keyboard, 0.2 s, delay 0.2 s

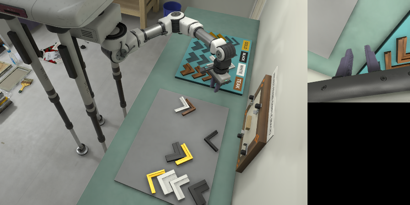R 305 826 745, 0 100 0, -40 0 92, 26. Base. Camera 896, 0 79 62, 100 0 0

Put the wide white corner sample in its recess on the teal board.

> a20 s45 z12
